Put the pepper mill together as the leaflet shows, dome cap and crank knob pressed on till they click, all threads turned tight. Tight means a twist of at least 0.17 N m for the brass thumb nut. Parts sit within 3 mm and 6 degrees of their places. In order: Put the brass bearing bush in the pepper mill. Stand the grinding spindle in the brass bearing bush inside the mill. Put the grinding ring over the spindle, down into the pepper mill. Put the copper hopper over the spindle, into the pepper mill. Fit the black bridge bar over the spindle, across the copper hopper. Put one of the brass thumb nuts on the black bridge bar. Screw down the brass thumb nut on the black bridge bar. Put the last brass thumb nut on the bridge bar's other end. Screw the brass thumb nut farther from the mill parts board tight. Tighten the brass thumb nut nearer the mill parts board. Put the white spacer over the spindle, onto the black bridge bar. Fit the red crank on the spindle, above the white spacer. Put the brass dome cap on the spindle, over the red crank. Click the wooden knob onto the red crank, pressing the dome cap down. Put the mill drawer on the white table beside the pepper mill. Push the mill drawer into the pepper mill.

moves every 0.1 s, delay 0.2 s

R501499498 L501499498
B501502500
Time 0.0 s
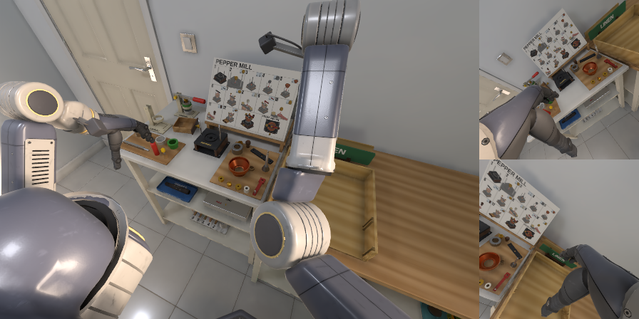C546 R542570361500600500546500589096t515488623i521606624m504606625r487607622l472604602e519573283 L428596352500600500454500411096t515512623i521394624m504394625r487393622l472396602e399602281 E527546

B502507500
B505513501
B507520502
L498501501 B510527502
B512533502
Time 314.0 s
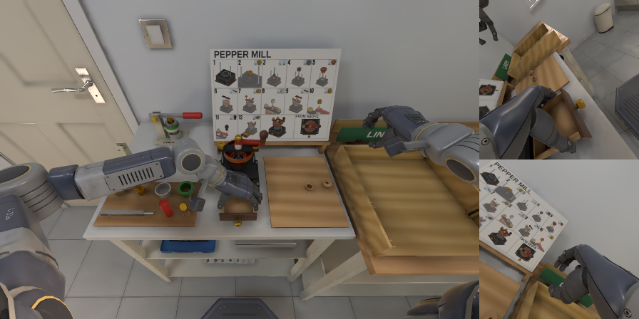C549 R587588350500589546500454589036t515522624i524572626m507572626r490540566l479539560e626564234 L499635324499600500400499500090t515507624i521402625m504402626r488402622l472404606e401579300 E500549

L500499501501501500500i500514503r500505501l500501500
L500500503502501500500
hold
L500500500501500500500i500516502m501506500r500503500l499499500
hold
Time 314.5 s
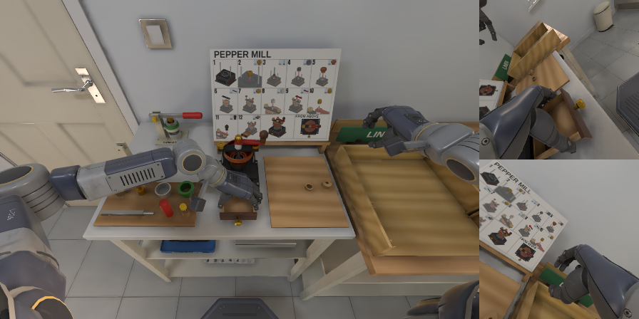C549 R587588350500589546500454589036t515522624i524572626m507572626r490540566l479539560e626564234 L499635325499600502400499501091t515507624i521400626m504402626r488403622l473405607e401579300 E500549

L499499499
hold
Lt499474503r500505501l500501501
hold
L499499500501499500500
L499499502502499500500t500474503r500504501l500499500
L499499503
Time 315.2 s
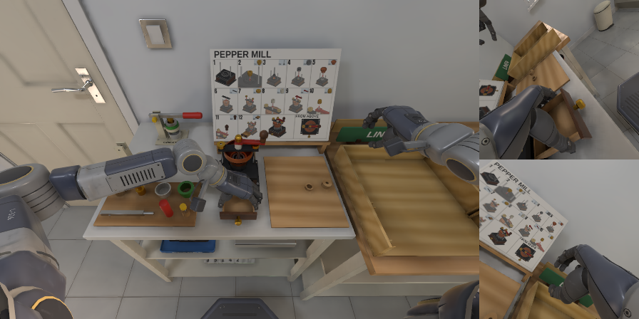C549 R587588350500589546500454589036t515522624i524572626m507572626r490540566l479539560e626564234 L500635325499600503400499501090t514507624i521401625m505402626r488402622l472404606e401579300 E500549

L499499504501500500500
L500499504m499507501r500503500l500502501
L500499505
L499499505
L499500504
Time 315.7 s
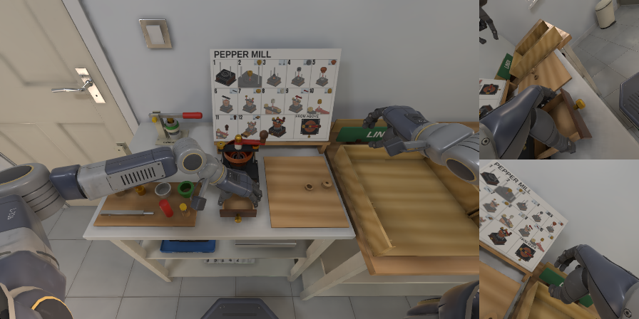C549 R587588350500589546500454589036t515522624i524572626m507572626r490540566l479539560e626564234 L500635328499600505400499500090t514507624i521401625m504402626r488402622l472404607e402579301 E500549

L499500504t501474503m500507500r500504501l501500500
L500499504
L500499505
L499499505l499501500
L499499504
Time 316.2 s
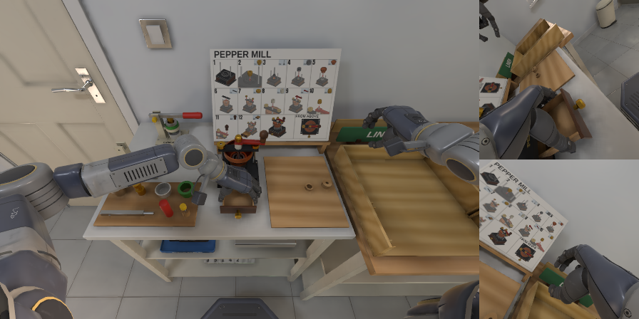C549 R587588350500589546500454589036t515522624i524572626m507572626r490540566l479539560e626564234 L500635331499600505400499500090t515507624i521401625m504402626r488402622l473404606e403579301 E500549

Lr500503500l499499500
hold
hold
L499500499t500483503i500510502m500504500r500502500
Lt500496501i500502501m500501500r500501500
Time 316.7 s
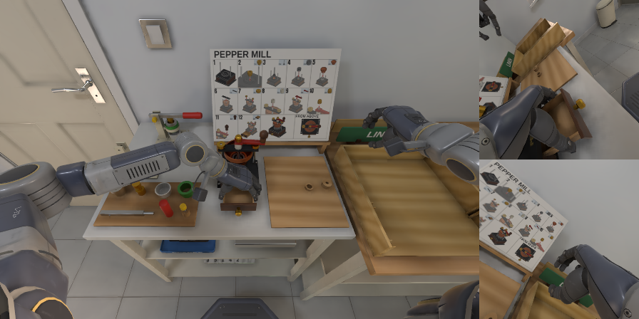C549 R587588350500589546500454589036t515522624i524572626m507572626r490540566l479539560e626564234 L500635332499600505400499500090t515507624i521401625m504402626r488402622l472403606e403580301 E500549

Lt500501500i500499500m500499500r500499500l500499500
Lt500502500i500499500m500498500r500497500l500498499
Lt500502500i500498500m500496500r500496500l500497498
Lt500503499i500496499m500494500r500494500l500494497
Lt500505497i500494497m500492498r500492498l500492496
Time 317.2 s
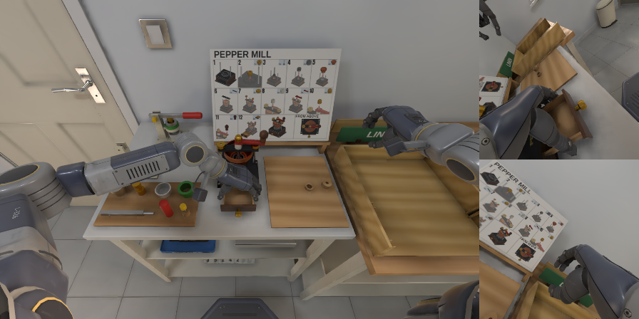C549 R587588350500589546500454589036t515522624i524572626m507572626r490540566l479539560e626564234 L499635332499600505400499500096t515511623i521398625m504399626r488399622l472403606e403580301 E500549

Lt500504498m500494498l500492495
Lt500502499i500494497m500496498r500496499
hold
L499497499i500495498r500499500l499498499
L499488499e500491503
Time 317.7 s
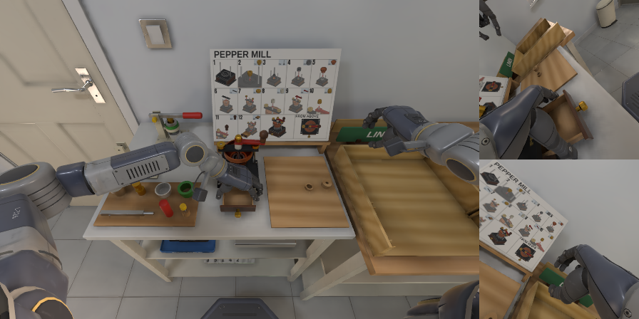C549 R587588350500589546500454589036t515522624i524572626m507572626r490540566l479539560e626564234 L499635332499600505400499500096t515515622i521395624m504391624r488390620l473396603e403580301 E500549

L499481499i500497498l499497498e498487503
L500482499500499500500l499497498
L500486498500497500500
L499489496500492500500l499496498
L499492493500488500500
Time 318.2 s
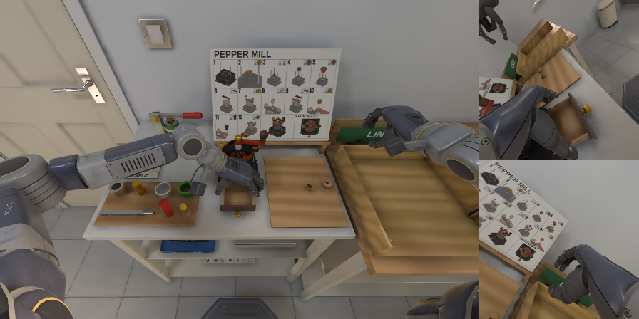C549 R587587350500589546500454589036t515522624i524572626m507572626r490540566l479539560e626564234 L500628332499600505400499498096t515515622i520395624m504391624r488390620l472394601e402575302 E500549

L499495488499485500500l500499499
L499496485499483500500l500501500
L499497482500482499500i501496498e495490497
L499498481500482499500
L499500480499482500500
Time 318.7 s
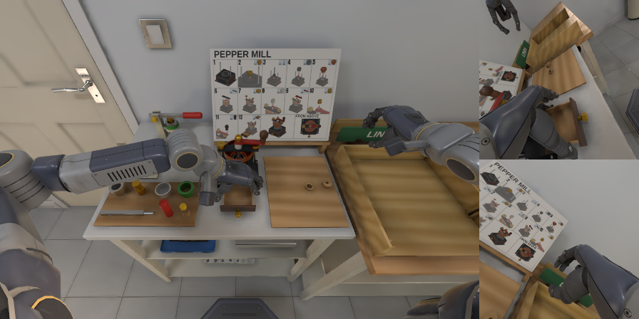C549 R587587350500589546500454589036t515522624i524572626m507572626r490540566l479539560e626564234 L499625326498600504405499470096t515515622i521395624m504391624r488390620l472393600e399570301 E500549

L499501479499482500500
L499501479499482499500
L499501479499482499500
L499502479499482500500e509512505
L499503479500482500500e513513507
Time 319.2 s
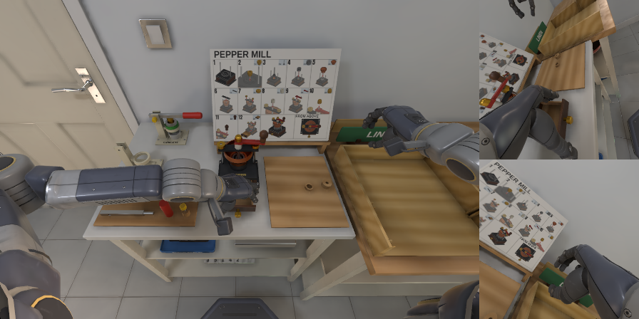C548 R587588350500589546500454589036t515522624i524572626m507572626r490540566l479539560e626564235 L499626315498600501420499439096t515515622i521395625m504391624r488390620l472393600e400574300 E500549

L499504479500482500500e516516508
L499504479500482499500e519519507
L499504480500482499500e522518508
L499505480499482500500e526518509
L499506481499482500500e529520508
